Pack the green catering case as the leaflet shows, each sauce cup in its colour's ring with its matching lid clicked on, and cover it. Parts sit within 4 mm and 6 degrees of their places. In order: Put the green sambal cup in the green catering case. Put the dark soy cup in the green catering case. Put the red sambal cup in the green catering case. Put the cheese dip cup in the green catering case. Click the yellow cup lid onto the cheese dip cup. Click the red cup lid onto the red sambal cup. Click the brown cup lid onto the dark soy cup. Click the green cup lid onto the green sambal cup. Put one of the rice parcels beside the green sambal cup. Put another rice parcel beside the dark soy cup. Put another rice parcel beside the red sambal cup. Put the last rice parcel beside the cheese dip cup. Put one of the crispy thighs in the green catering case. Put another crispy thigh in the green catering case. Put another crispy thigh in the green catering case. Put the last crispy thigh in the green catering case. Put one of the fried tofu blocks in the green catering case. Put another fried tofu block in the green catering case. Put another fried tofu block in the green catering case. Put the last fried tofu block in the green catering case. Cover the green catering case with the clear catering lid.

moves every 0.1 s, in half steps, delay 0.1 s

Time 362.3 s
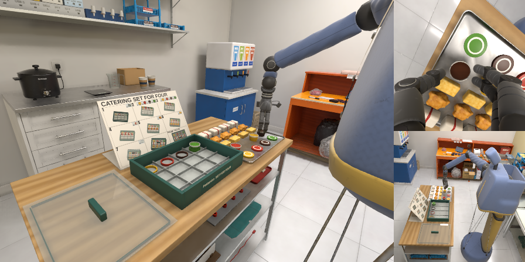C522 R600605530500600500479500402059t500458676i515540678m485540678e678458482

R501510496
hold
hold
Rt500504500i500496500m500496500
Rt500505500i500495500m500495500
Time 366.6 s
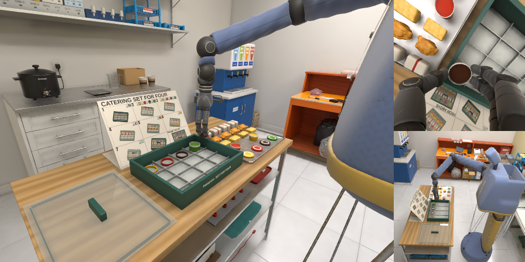C522 R506586468500600500481500402045t500465676i515533678m485533678e602454490

R415496442e412508481
R422498447e414506480
R435504453
R456512467501500503500
R476520482
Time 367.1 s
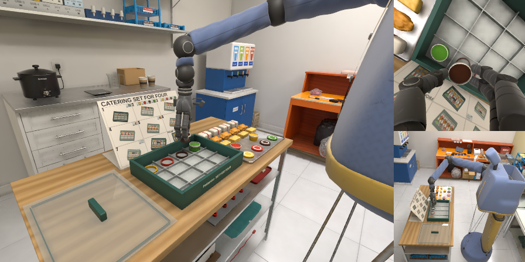C522 R488587455500600500481500402045t500465676i515533678m485533678e583456486

R492514491
hold
hold
hold
R499496497
hold
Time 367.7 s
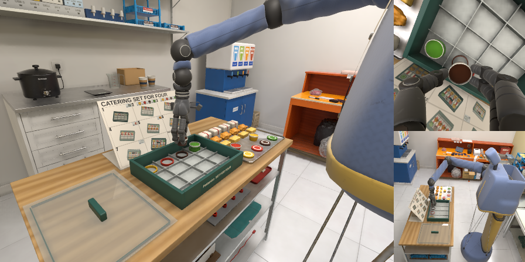C522 R486590454500600500481500402045t500465676i515533678m485533678e580459485

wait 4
R501498496
hold
hold
R501496498
hold
R501500496
R501516496
